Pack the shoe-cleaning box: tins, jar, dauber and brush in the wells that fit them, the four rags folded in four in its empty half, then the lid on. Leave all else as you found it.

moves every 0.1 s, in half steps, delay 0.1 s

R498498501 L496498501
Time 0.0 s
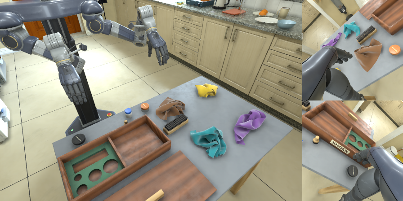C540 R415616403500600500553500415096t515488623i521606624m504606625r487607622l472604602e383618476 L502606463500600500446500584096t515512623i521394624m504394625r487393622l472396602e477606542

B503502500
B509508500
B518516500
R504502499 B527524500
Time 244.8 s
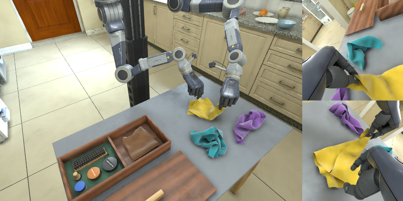C540 R554644430500600500570500428019t515524624i515571625m506543574r490540566l478539560e461618448 L579639399494599487538514592000t512461626i517451625m507455563r490457556l478458551e602553495

Le506544517
Le503546516
L496498501e500550519
Le496558520
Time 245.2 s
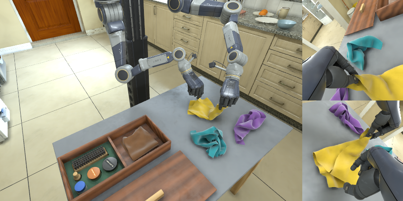C540 R554644430500600500570500428019t515524624i515571625m506543574r490540566l478539560e461618448 L579639399494599487538514592000t512461626i517451625m507455563r490457556l478458551e603560499

Le493558517
Le488558515
Le484560514
Le479560511
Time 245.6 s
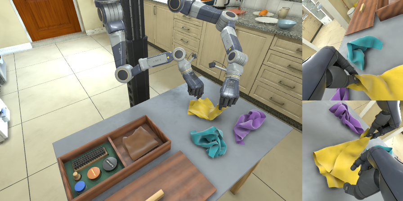C540 R554644430500600500570500428019t515524624i515571625m506543574r490540566l478539560e461618448 L579639399494599487538514592000t512461626i517452625m507455563r490457556l478458551e602573503

Le481546506
L498498501
hold
L498498501
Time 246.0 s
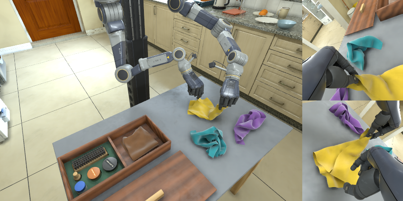C540 R554644430500600500570500428019t515524624i515571625m506543574r490540566l478539560e461618448 L579639399494599488538514592000t512461626i517452625m507455563r490457556l478458551e599582505

hold
R498500501
R501508497501498502500
R504520492
R504526492503498501500
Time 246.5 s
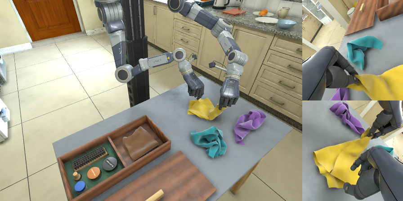C540 R555646429499600500570501429019t515524624i515571625m506543574r490540566l478539560e461618448 L579639399494599487538514592000t512461626i517452625m507455563r490457556l478458551e599582505

R504526492503496501500
R504522492501496502500
R504520492501498502500
R503520497503498501500
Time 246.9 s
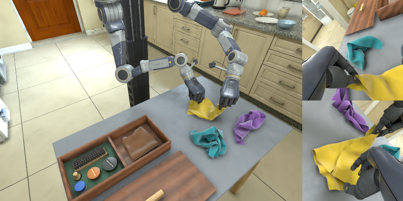C540 R556651427498600502572503430019t515524624i515571625m506543574r490540566l478539560e461618448 L579639399494599487538514592000t512461626i517452625m507455563r490457556l478458551e599582505

R500518500
R498514501
R498512501
R498512501e498498494
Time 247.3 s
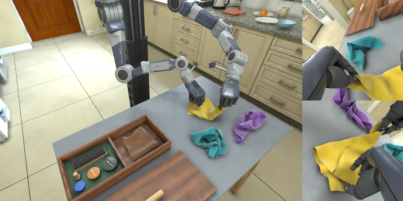C540 R556655427497600503572504431019t515524624i515571625m506543574r490540566l478539560e461618448 L579639399494599487538514592000t512461626i517452625m507455563r490457556l478458551e599582505

R498514501
R497512499
R498512501
R498508501
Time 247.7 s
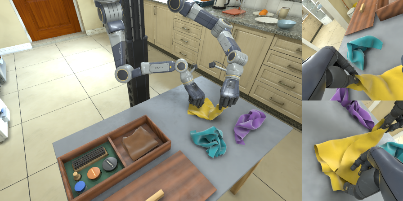C540 R556658426497600503572504431019t515524624i515571625m506543574r490540566l478539560e460618448 L579639399494599487538514592000t512461626i517452625m507455563r490457556l478458551e599582505

hold
hold
Rt501505499i501496499m500500499r500500499
Rt501511498i502490498m500500497r500500497l500500497
Rt501516496i502485496m500500497l501500497
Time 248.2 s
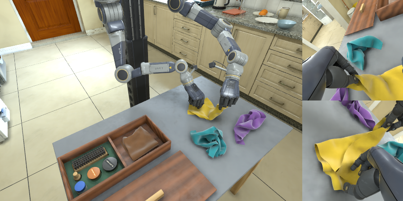C540 R556659426497600503572504431017t515525624i515570625m506543574r490540566l478539560e460618448 L579639399494599487538514592000t512461626i517452625m507455563r490457556l478458551e599582505

Rt500513497i501488497m500500497r500500497
Rt499496502i498504502m500500503r500500502l500500502
Rt499493504i498507504m500500503
Rt499496503i499504503
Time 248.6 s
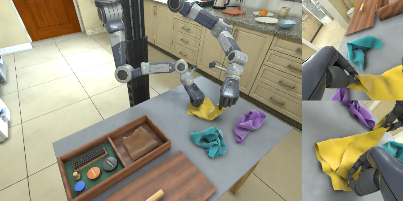C540 R556659426497600503572504431000t516538622i516558622m506543572r490540564l479539557e460618448 L579639399494599487538514592000t512461626i517452625m507455563r490457556l478458551e599582505

Rt500503501i500498501
Rt500506500i500495500
Rt500506500i500495500
Rt500505500i501494500
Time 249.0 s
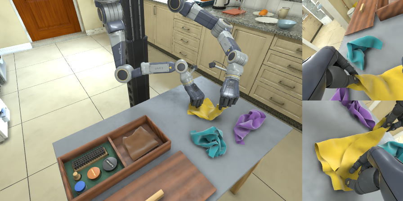C540 R556659426497600503572504431000t515537625i516560626m506543574r490540566l478539559e460618448 L579639399494599487538514592000t512461626i517452625m507455563r490457556l478458551e599582505

Rt500505500i501494500
Rt500499500i500499500
R495492504494500494500t500486500i499511500
R493486504487500487500t500482500i499516500
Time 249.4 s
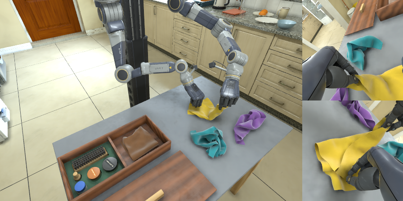C540 R556659426497600503572504431000t515541625i516555626m506543574r490540566l478539559e460618448 L579639399494599487538514592000t512461626i517452625m507455563r490457556l478458551e599582505

R492490507483500482500
R492498507481500481500
R492502507481500481500
R494502506481500481500
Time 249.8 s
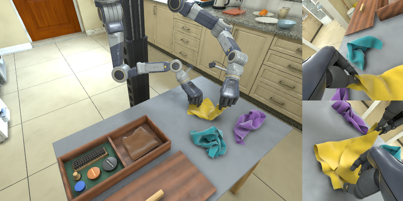C540 R556657427511599489572484432019t515523625i515571626m506543574r490540566l478539559e452622459 L579639399494599487538514592000t512461626i517452625m507455563r490457556l478458551e599582505

R496502506487500487500
R497500503496500495500
hold
hold
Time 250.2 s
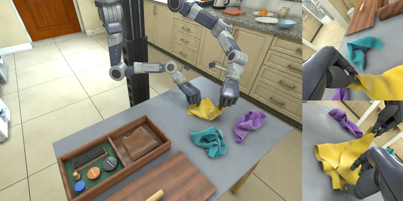C540 R555657428519597482570474433020t515523625i515571626m506543574r490540566l478539559e449623464 L579639399494599487538514592000t512461626i517452625m507455563r490457556l478458551e599582505

hold
hold
hold
R498490501501494502500
R497482499504486505500
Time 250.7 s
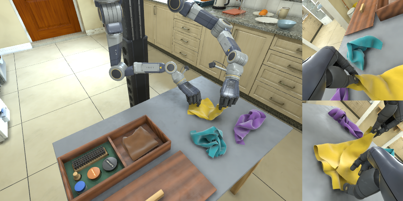C540 R555657427519597482570474433020t515523625i515571626m506543574r490540566l478539559e449623464 L579639399494599487538514592000t512461626i517452625m507455563r490457556l478458551e599582505

R496480495504482505500
R496480495504484505500
R496482495506484506500
R496484495506482506500
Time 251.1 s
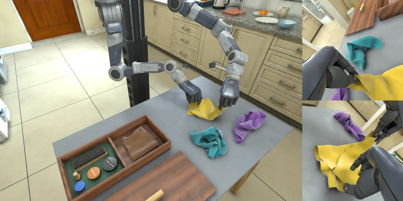C540 R555654427517598487578479441020t515523625i515571626m506543574r490540566l478539559e449623461 L579639399494599487538514592000t512461626i517452625m507455563r490457556l478458551e599582505

R496486493502476506500
R492490490500468506500
R492492488502464506500e494490462
R492494488502464506500e494486456
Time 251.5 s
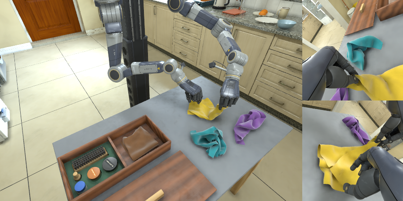C540 R554651425513599492589484457020t515523625i515571626m506543574r490540566l478539559e449622456 L579639399494599487538514592000t512461626i517452625m507455563r490457556l478458551e599582505

R492496488500466506500e497484453
R492496488500466506500
R492494488502464506500
R492494488502464506500
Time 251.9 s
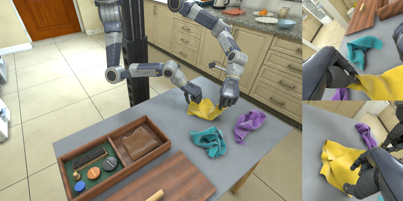C540 R552650422510599496598490486020t515523625i515571626m506543574r490540566l478539559e448617444 L579639399494599487538514592000t512461626i517452625m507455563r490457556l478458551e599582505

R492494488502466506500
R494494489502466506500
R494494489499464504500
R492494490499464504500
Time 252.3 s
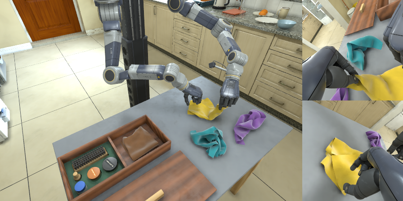C540 R551649419506600499599494513020t515523625i515571626m506543574r490540566l478539559e450612434 L579639399494599487538514592000t512461626i517452625m507455563r490457556l478458551e599582505

R492496490502466506500
R495500491502468506500
R496504495501480504500
R497506499
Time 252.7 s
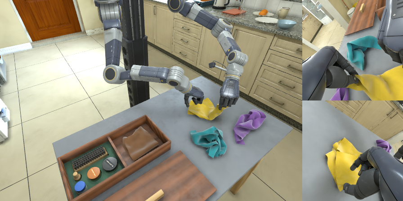C540 R550649417502600501594498535020t515523625i515571626m506543574r490540566l478539559e453608429 L579639399494599487538514592000t512461626i517452625m507455563r490457556l478458551e599582505

R497510499
R498512501
hold
hold
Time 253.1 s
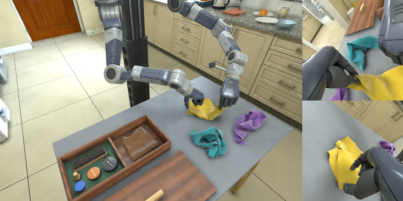C540 R550651417501600501593498538020t515523625i515571626m506543574r490540566l478539559e453607428 L579639399494599487538514592000t512461626i517452625m507455563r490457556l478458551e599582505

R498500501
hold
R498500501
R497508497
R497516491
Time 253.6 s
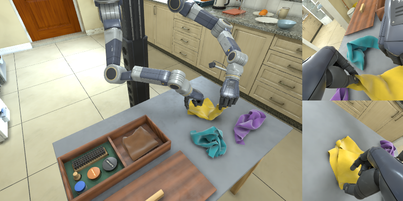C540 R550652416501600501593498538020t515523625i515571626m506543574r490540566l478539559e453607428 L579639399494599487538514592000t512461626i517452625m507455563r490457556l478458551e599582505

R499520490
R499518490
R498516494
R497514499
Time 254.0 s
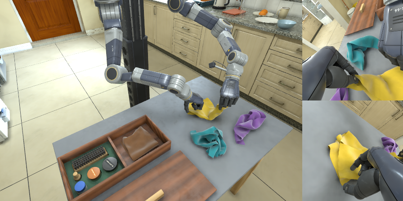C540 R549656414501600501593498538020t515523625i515571626m506543574r490540566l478539559e454608429 L579639399494599487538514592000t512461626i517452625m507455563r490457556l478458551e599582505

R498512501
R498510501e501496496
R498510501
R497508499
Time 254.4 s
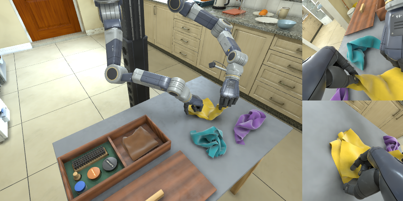C540 R549659413501600501593498538020t515523625i515571626m506543574r490540566l478539559e454608429 L579639399494599487538514592000t512461626i517452625m507455563r490457556l478458551e599582505

R499506503
hold
hold
Rt500506500i500494500
hold
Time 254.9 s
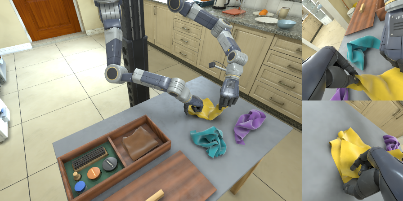C540 R550659413501600501593498537020t515522625i515571626m506543574r490540566l478539559e454607429 L579639399494599487538514592000t512461626i517452625m507455563r490457556l478458551e599582505

Rt500507500i500493500
Rt499508499i500493499
Ri500493499
Rt500508499i501494500
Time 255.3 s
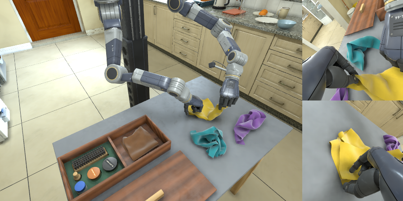C540 R549659413501600501593499537014t515524625i515563626m506543574r490540566l478539559e454607429 L579639399494599487538514592000t512461626i517452625m507455563r490457556l478458551e599582505

Rt500507499i501496500
Ri501495500
Rt500507500i500495500
Rt500507500i500495500
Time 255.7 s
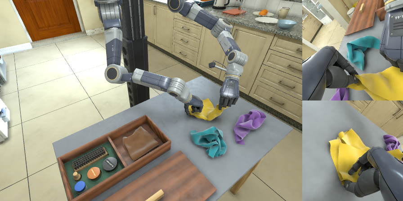C540 R549659413501600501593499537006t515528625i516555626m506543574r490540566l478539559e454607429 L579639399494599487538514592000t512461626i517452625m507455563r490457556l478458551e599582505

Rt500508499i501494499
Rt500510499i501494499
Rt500510499i501495499
Rt500509499
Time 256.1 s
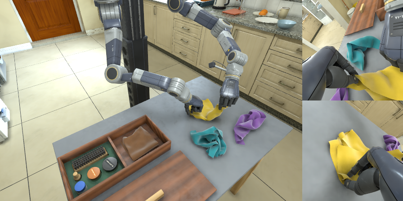C540 R549659413501600501593499537000t515532625i517550625m506543574r490540566l478539559e454607429 L579639399494599487538514592000t512461626i517452625m507455563r490457556l478458551e599582505

Rt500510499
Rt500511499
Rt500512498
hold
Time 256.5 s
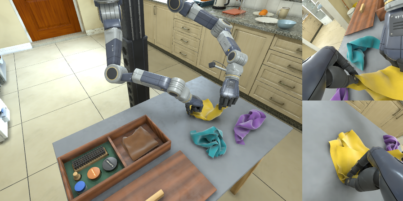C540 R549659413501600501593499537000t515535626i517550625m506543574r490540566l478539559e454607428 L579639399494599487538514592000t512461626i517452625m507455563r490457556l478458551e599582505

Rt501514496i501494498
Rt502520493i502487495m500500497r500500497l501500498
Rt502525490i503482492
Rm500500497r500500497l501501497
Rm500500497r500500497
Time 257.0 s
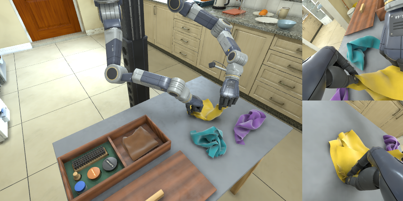C540 R549659413501600501593498537000t514537626i517550625m506543571r490540563l479540557e454607429 L579639399494599487538514592000t512461626i517452625m507455563r490457556l478458551e599582505

Rm500500497r500500497l500500498
Rm500500497r500500497l500500498
Rm500500497r500500497l500500498
R499500504m500500497l500501498 L501498502
R497494505m500500497r500501498l500501498 L501496504
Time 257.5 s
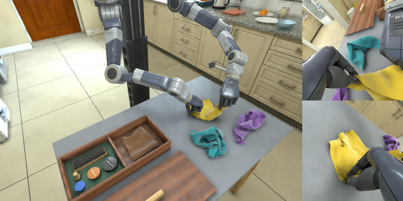C540 R549659413501600501593498537000t514537626i517550625m506544566r490540559l479540554e454607429 L579639399494599487538514592000t512461626i517452625m507455563r490457556l478458551e599582505

R497490505r500501498l500501498 L501494504
R497486505m500501498 L501494504
R498482507r499501499l500501499 L501492504
R501480508m500501499 L502490506
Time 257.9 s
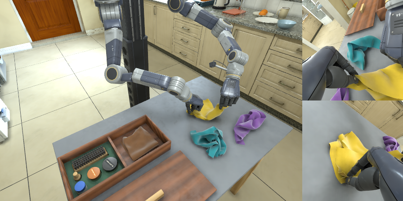C540 R549657414501600501593498538000t514537626i517550625m506544564r490541557l478541552e454608429 L580638399494599488538514592000t512461626i517452625m507455563r490457556l478458551e599581505

R500478513500498500500r500502499 L503490508500502500500
R502476518 L503488509500506500500
R503474522 L504484511500508500500
R503472527500498500500 L504482511500506500500
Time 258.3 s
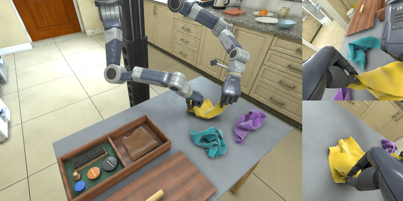C540 R550652417501600501592498538000t514537626i517550625m506545563r490543556l478542551e454607428 L581635401494599488540514590000t511461626i517451625m507455563r490457556l478458551e600580507

R503472528 L504484513500506500500
R503470527500498500500 L502484512500506500500
R503472527500498500500 L504482511500506500500
R503472527500498500500 L504482511500506500500
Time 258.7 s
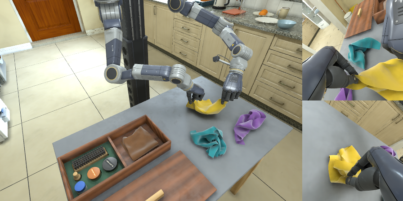C540 R551646423501600501592498540000t514537626i517550625m506545563r490543556l478542551e454607428 L582632403493599488545514588000t511461626i517452625m507455563r490457556l478458551e601579509

R503472527 L504484511500506500500
R504474524500498500500 L502486512500506500500
R501484516 L501490508
L499496503500502500500
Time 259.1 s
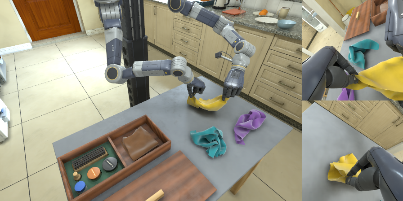C540 R552640428501600501591499541000t514537626i517550625m506545563r490543556l478542551e455607428 L583629405493599488548514586000t511461626i517451625m507455563r490457556l478458551e602578510

R498498501 L498498501
hold
hold
hold
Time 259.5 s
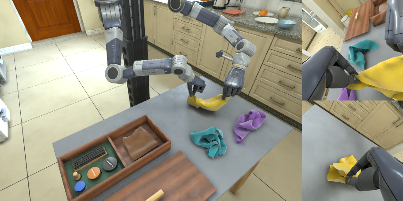C540 R552640428501600501591499541000t514537626i517550625m506545563r490543556l478542551e455607428 L583629405493599488549514586000t511461626i517452625m507455563r490457556l478458551e602578510

hold
R503476522501498497500e502492493 L503482509500504500500
R508452542501498496500 L510468518500508500500
R510446549501498496500 L513462521500508500500
R511448551503498495500 L513462521500508500500
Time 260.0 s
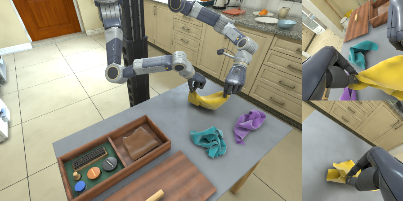C540 R554633434503600501591496542000t514537626i517550625m506545563r490543556l478542551e456605426 L585624407492599488552514584000t511461626i517452625m507455563r490457556l478458551e604576512

R510446549503498495500 L513462521500510500500
R510446547503498497500 L513462521500510500500
R512446547503498497500 L513462519500508500500
R512448547503498495500 L511462521500508500500
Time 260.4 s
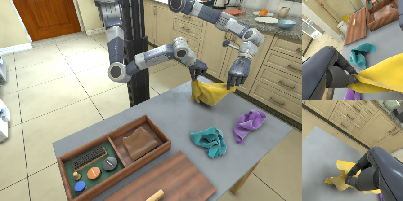C540 R557621445506600503590493543000t514537626i517550625m506545563r490543556l478542551e461603425 L589616412492599488558514580000t511461626i517452625m507455563r490457556l478458551e606573514

R513450546501498496500t503524491 L512462523500510500500
R516450547501496497500 L512460523500512500500
R520450546503496497500e540472487 L512460523502512499500
R519452544 L512460523502512499500
